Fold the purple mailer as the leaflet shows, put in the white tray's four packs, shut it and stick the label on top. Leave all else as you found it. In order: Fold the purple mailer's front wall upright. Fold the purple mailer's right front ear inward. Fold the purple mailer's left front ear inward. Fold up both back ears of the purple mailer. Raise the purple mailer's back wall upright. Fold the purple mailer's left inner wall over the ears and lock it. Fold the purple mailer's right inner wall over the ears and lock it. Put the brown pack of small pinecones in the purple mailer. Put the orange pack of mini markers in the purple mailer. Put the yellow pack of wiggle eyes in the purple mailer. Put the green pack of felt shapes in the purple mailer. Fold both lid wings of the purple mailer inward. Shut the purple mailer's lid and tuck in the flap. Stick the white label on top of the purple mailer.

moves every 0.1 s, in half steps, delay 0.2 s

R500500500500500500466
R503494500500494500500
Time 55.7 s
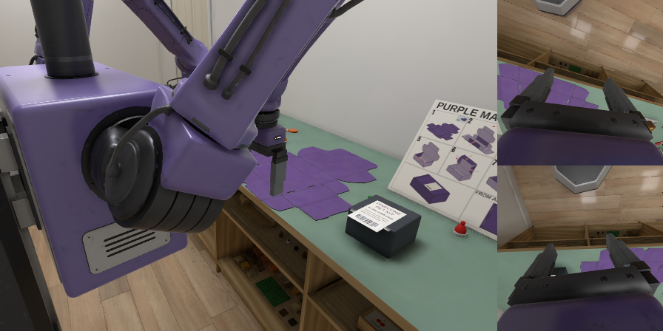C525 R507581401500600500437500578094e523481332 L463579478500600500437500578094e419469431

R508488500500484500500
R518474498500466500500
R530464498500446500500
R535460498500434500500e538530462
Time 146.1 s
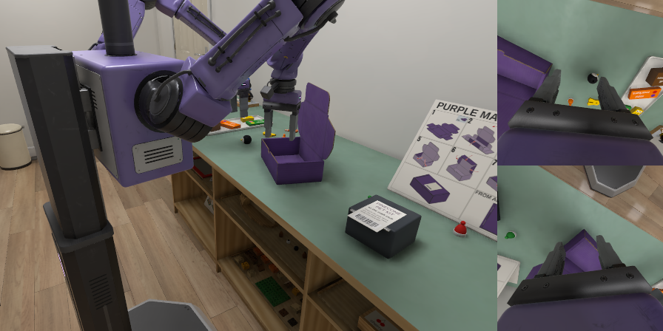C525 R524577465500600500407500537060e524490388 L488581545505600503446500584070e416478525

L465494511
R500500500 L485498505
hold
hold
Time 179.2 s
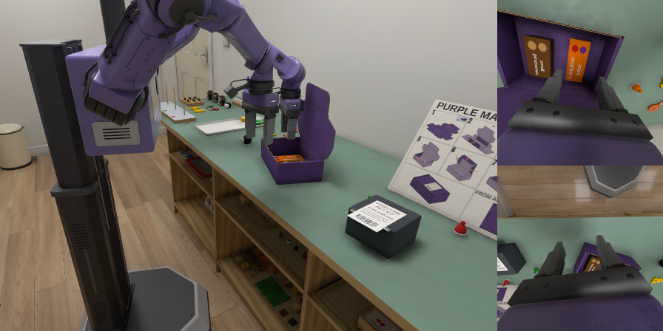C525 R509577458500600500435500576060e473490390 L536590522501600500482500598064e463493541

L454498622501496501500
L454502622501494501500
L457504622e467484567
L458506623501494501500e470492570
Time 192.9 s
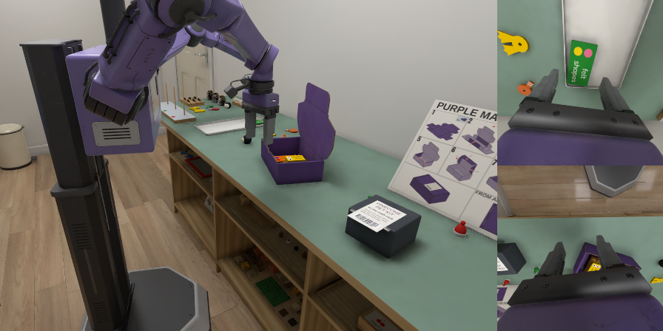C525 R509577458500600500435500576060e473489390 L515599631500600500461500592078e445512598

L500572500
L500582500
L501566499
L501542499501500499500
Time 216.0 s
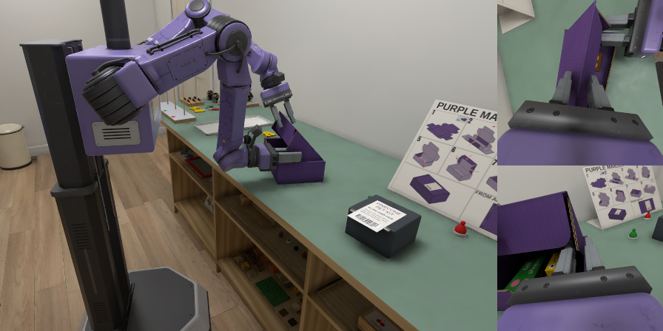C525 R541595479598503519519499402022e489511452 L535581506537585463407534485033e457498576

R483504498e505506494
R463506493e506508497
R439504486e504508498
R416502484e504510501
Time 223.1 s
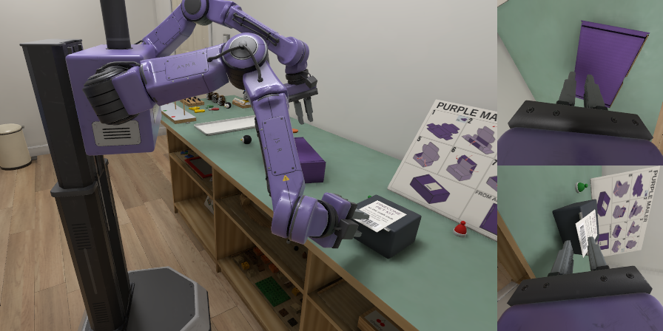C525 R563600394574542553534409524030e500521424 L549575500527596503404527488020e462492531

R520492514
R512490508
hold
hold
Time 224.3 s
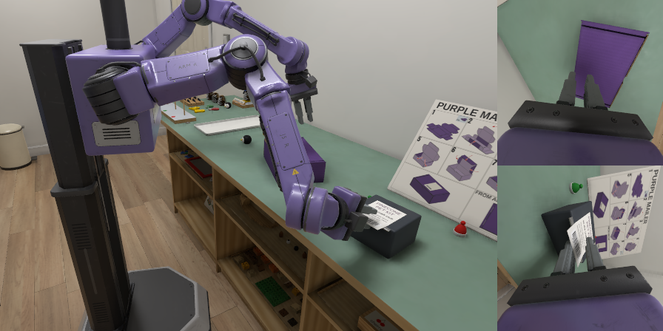C525 R567598397574542552535409524024e500522428 L548575500527596503404527488020e462493531

R499500501500500500497
hold
R500498500500500500497
hold
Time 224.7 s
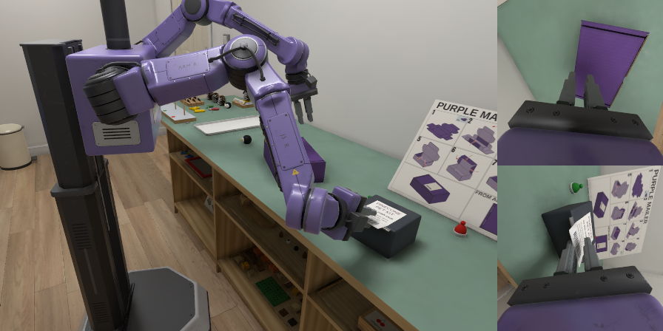C525 R567598397574542552535409524018e500521428 L548575500527596503404527488020e462493531

R500498500500500500497
hold
R500500500500500500497
hold
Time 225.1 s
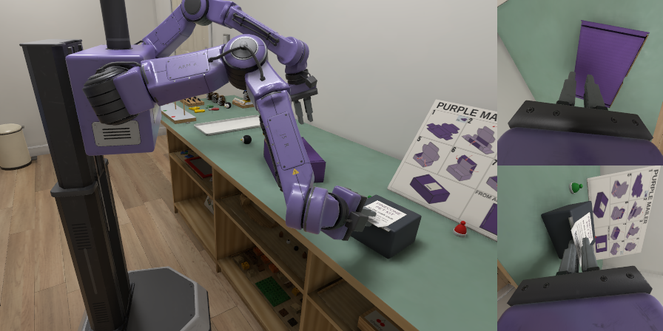C525 R567598397574542552535409524012e500521428 L548575500527596503404527488020e462493531

R500500500500500500497
hold
hold
hold
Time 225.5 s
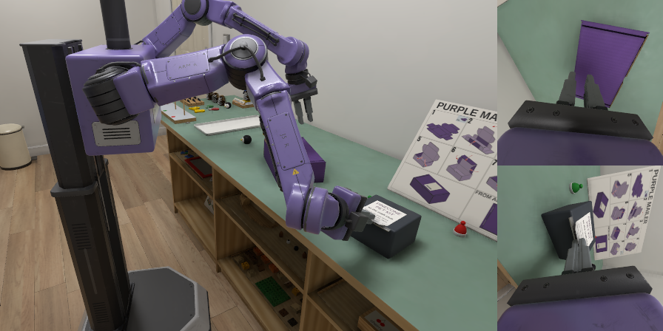C525 R567598397574542552535409524000e500521428 L548575500527596503404527488020e462493531

hold
hold
hold
hold
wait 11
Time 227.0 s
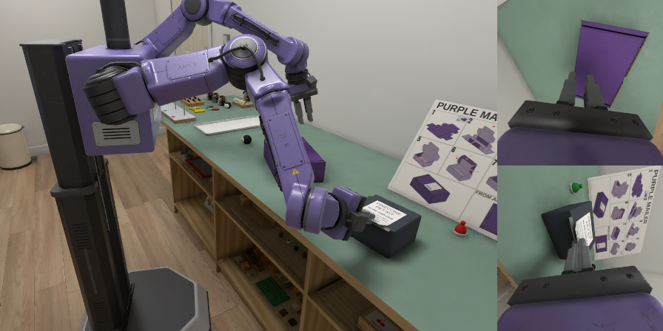C525 R567598397574542552535409525000e500521428 L548575500527596503404527488020e462493531

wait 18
R500482500
R497458500503500497500
R490420496514500480500
R480394498524500465500
R468404528527500462500
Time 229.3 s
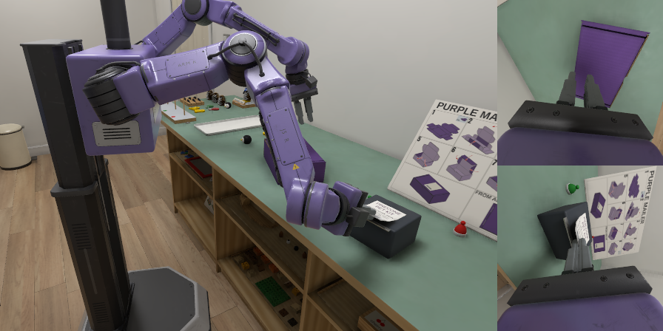C525 R567592397575539553532408522000e499517428 L549575501526596503404527488020e462493531

R460434569522500468500
R458470606514500480500e477460550
R458492626e475470573
R460506630501500499500e470474587
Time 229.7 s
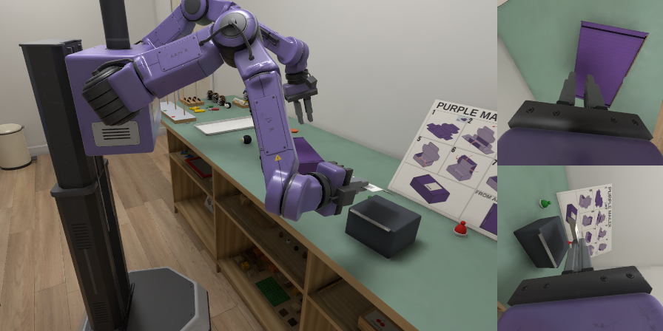C525 R561578406581516556513401509000e495508428 L548575500527596503404527488020e462493531

R459510629500502500500e464464570
R457512624500504503500e457448537
R458512623500506503500e458436501
R461510626500508503500e457440493
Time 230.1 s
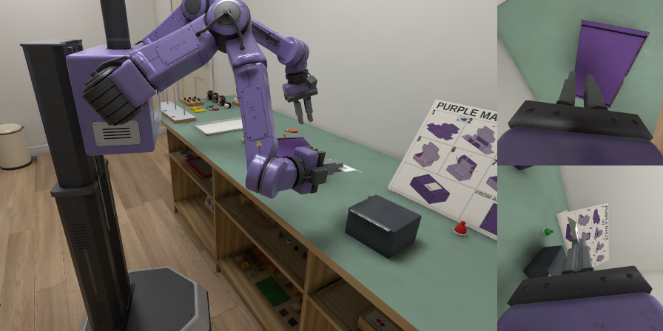C525 R553580429582515555512401508000e489502441 L549575501526596503404527488020e462493531

R466508627499510504500e462448491
R467508628497512506500e465462505
R468508627497514506500e473470502
R464510626497516506500e475480515
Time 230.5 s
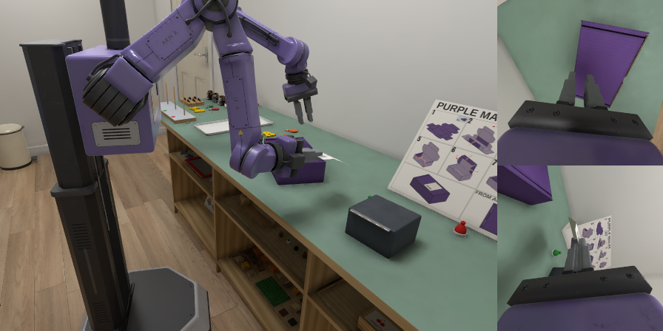C525 R547582451585517549515401508000e481492440 L548575500527596503404527488020e462493531

R460510621497520509500e482488513
R457510619496524510500e488494516
R454508616498528511500
R455510617498532511500e500514533
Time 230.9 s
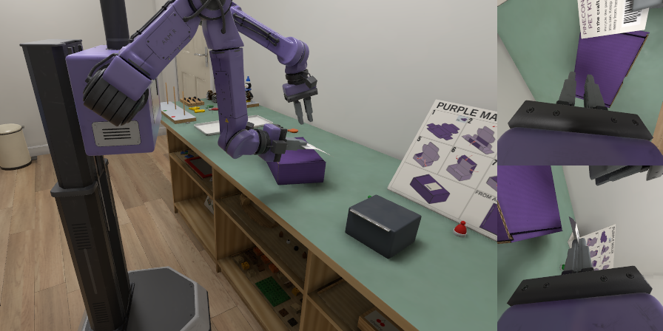C525 R540583474590521538520402508000e478489442 L548575500527596503404527488020e462493531

R458510612496534513500e508526532
R467510593496530513500e518532522
R476506566496522510500e520530514
R487504534e516522507
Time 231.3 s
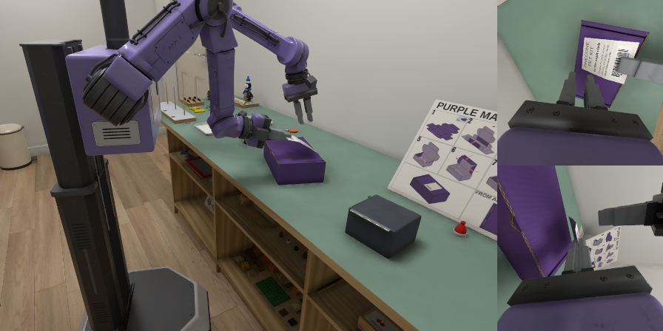C525 R533585493594529519528404505000e479493448 L548575501527596503404527488020e462493531

hold
R499500501
hold
hold
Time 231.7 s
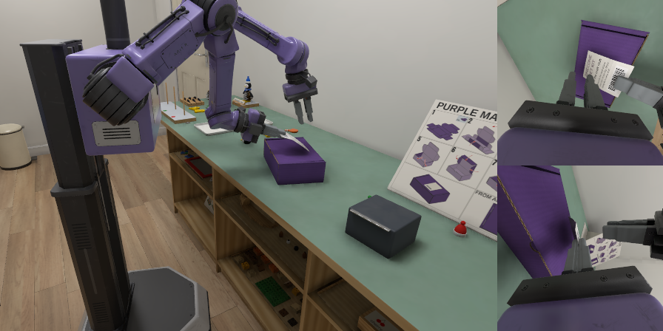C525 R531586498594531514531405505000e481495449 L548575500527596503404527488020e462493531

R501508499500502503500
R501520499500502506500 L501502501
R503536497499502513500 L507516501500500497500
R501546499498500520500 L517536502501500496500
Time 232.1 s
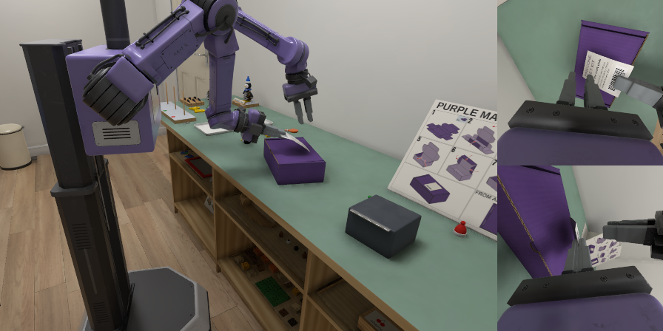C525 R531587498594532514532405505000e481496449 L548575501527596503404527488020e462493531

R501550499496500524500 L531566502501498493500
R501546499496500524500 L542586502501498490500
R501536499498500520500 L541584500501498490500
R500524500498500514500 L531566499501500490500
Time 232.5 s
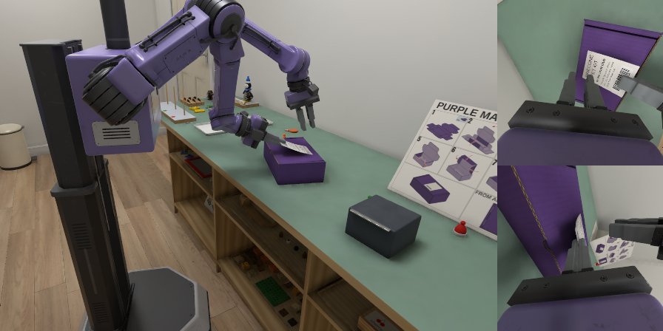C525 R531595497589544513544410506000e486500445 L553585501530595504406530487020e466498529

R499512501 L518536501
hold
hold
hold
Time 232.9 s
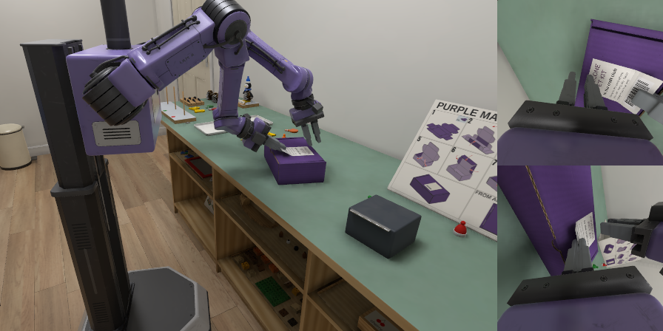C525 R531598497586550512549413507000e488502444 L557594501534594505407534487020e469504526

R500500500 L500516500e507510510
L499532499e515520514
L499538501
L500528500
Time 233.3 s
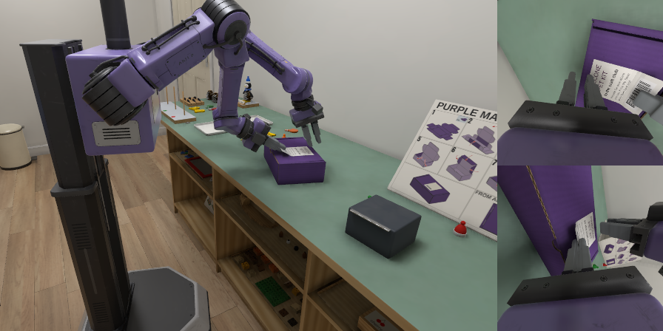C525 R531598497586550512549413507000e488502444 L557596501534594505407534487020e470506528

R503496500
R504492501 L499508499
Re522516468
Re542542444
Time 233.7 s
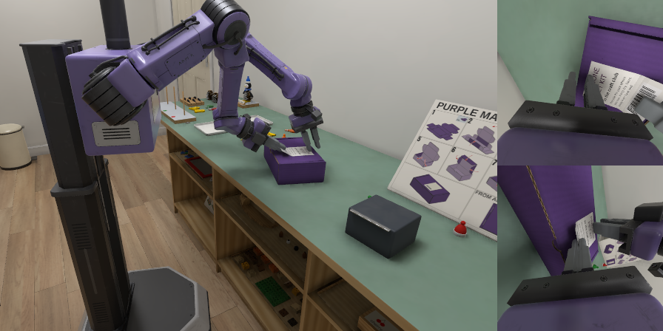C525 R532598497586550512550413507001e488502443 L557599501534594505407535487019e471507528

Re554564425
Re550576424
Re543582428
R503498500501500499511e536588430
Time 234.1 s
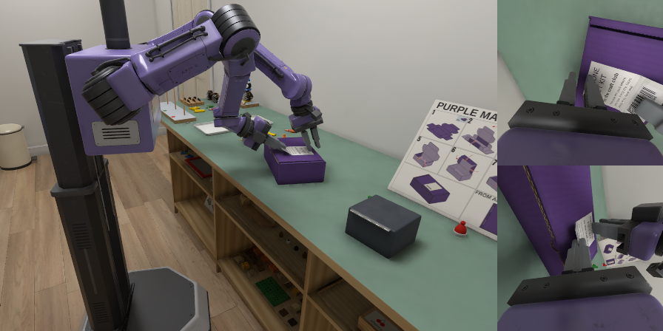C525 R532597498586550512550414507001e496511432 L557599501534594505407535487019e471507528

Re524570448
R503500500
R503500500
hold
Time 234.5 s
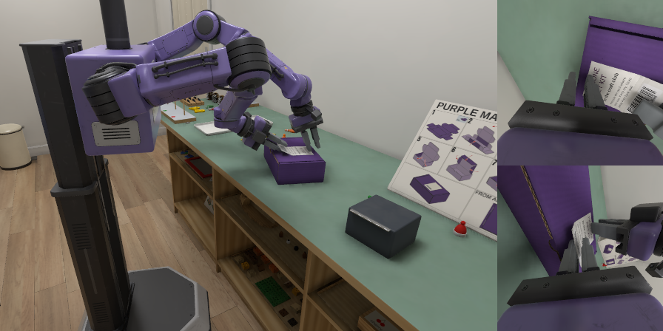C525 R532597498586550512549413507012e500523423 L557599501534594505407535487019e471507528

R481498496
R445496492
R419502490501500496500
R415514488501500487500
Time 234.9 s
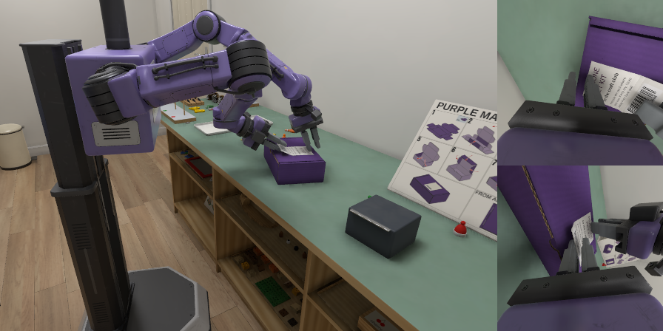C525 R528597497586550512549413507012e500522423 L557599501534594505407534487020e471507528

R442538492503500473500
R473560497504502460500
R506560503504500460500 L489510498499498504500
R524540506503500473500 L469512495499500510500
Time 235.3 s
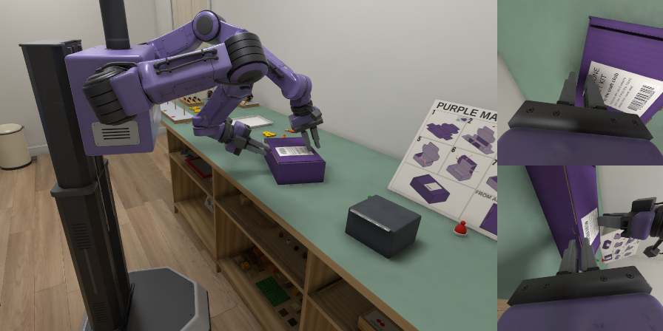C525 R517602495592537513537407505012e498522438 L557599501534594505407535487019e471507528

R527518503 L450512492499500513500
L442514492499500516500
L437514491499500516500
L437516491498500517500
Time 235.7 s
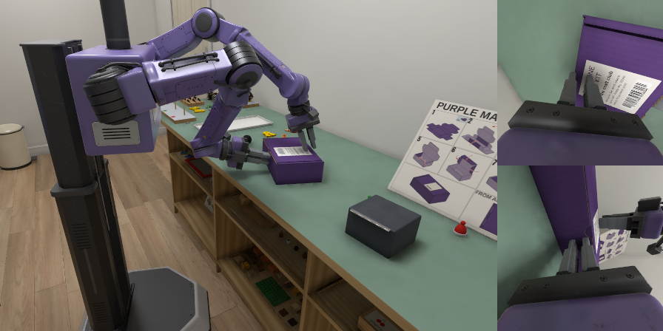C525 R519607496596525514525403503012e496526447 L551599500530595504406530487019e470504528

L435516491498500517500
L433516489498500520500e493484513
L435514491499500518500e495486514
R507502501 L437512491498500517500e493486513
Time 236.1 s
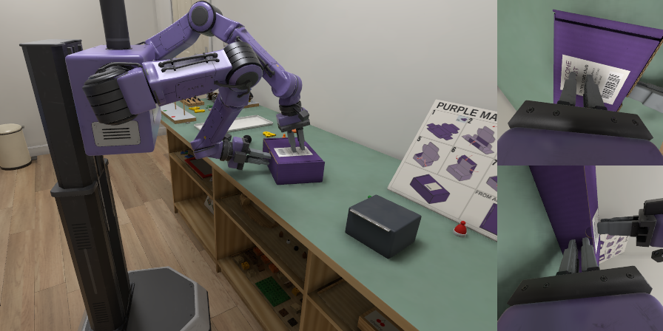C525 R520607496596525514525403503012e496526447 L541600499522598503403522487019e467500529

L450510494
hold
L484508499500500506500
hold
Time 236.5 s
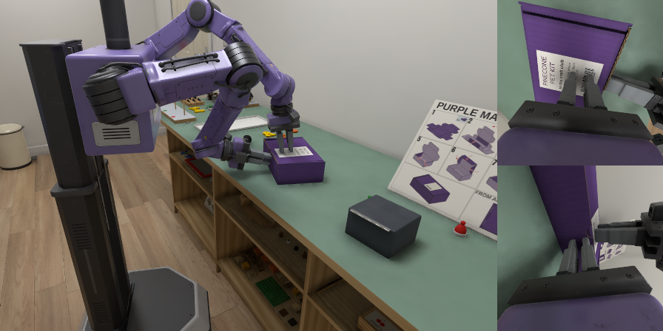C525 R520607496596525514525403503012e496526447 L533601498516599502402516487019e466497531

hold
R501500499 L494504500
R489500498 L496486499
R469498495 L496464502
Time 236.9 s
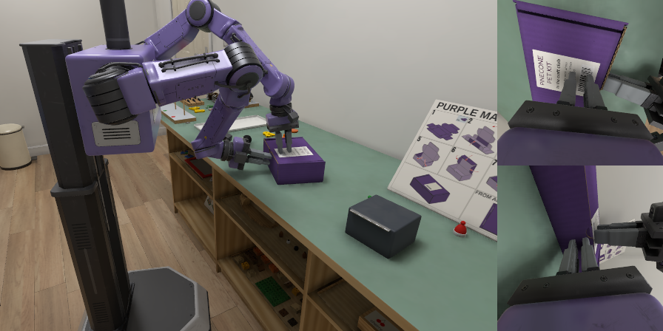C525 R520607496596525514525403503012e496526447 L533601498514599502402515486019e466497531

R442478492 L498426517
R426458491500500500540 L494402536
R433450492500500500540 L489390558e455442557
R450458494500500500540 L489396570500500500540e454448564
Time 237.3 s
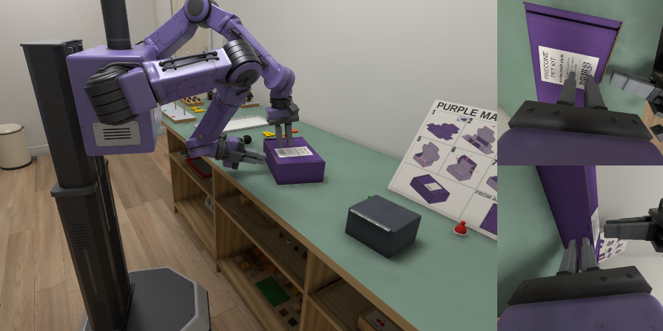C525 R512604495596526514526403503013e494523450 L532590500514599502402514486020e462492534

R476476496500500500515 L492416564
R491490497 L496440548
L497468527
hold
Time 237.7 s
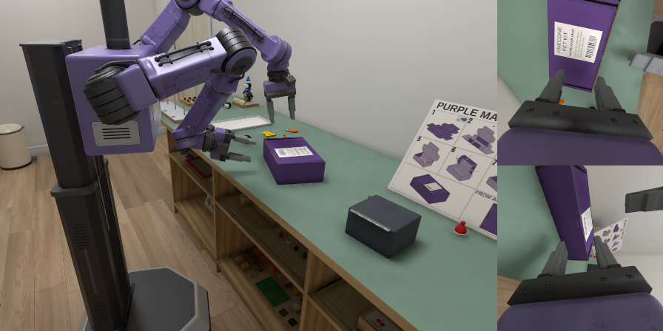C525 R506599494596526514526403503052e492518452 L530574511514599502402514486060e454484543

hold
L500500500
hold
hold
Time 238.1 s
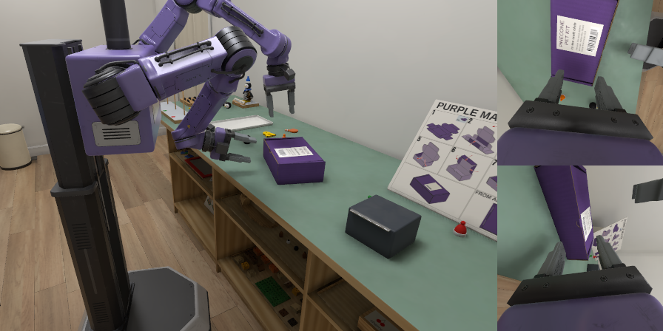C525 R506598494596526514525403503060e492518452 L530573512514599502402514486060e454483544

hold
hold
hold
hold
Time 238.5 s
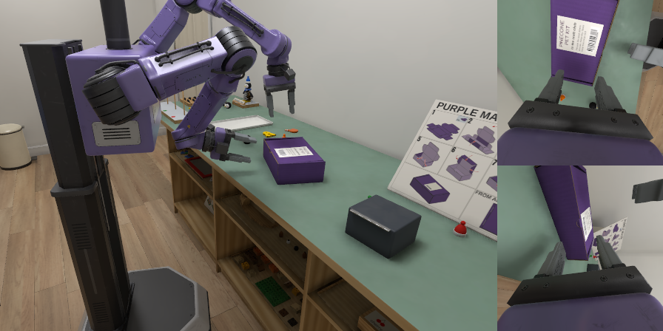C525 R506598494596526514525403503060e492518452 L530573512514599502402514486060e454483544

hold
hold
hold
hold
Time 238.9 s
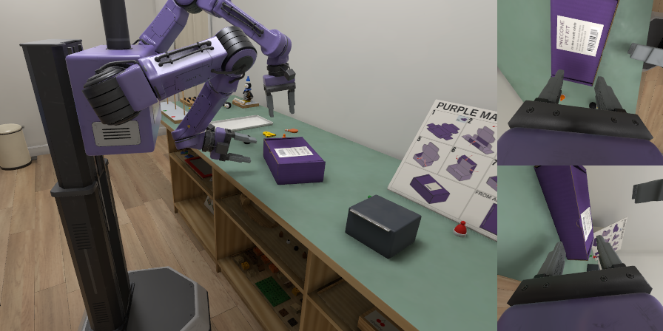C525 R506598494596526514526403503060e492518452 L530573512514599502402514486060e454483544

done
